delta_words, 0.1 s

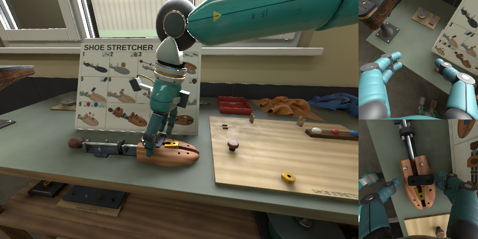R -51 200 285, -21 98 6, 27 0 96, 77, tips 0 -47 145, 12 46 147, -12 46 147. L -395 -6 263, -23 79 58, 93 0 37, 69, tips 0 44 145, 12 -43 147, -12 -43 147. Base. Head -7 28. Camera 253, 0 46 89, 100 0 0

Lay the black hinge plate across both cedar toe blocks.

R left 1 down 2 away 1 close 1t500500500i500500500m500500500 L right 0 open 1i500500500m500500500 E500500
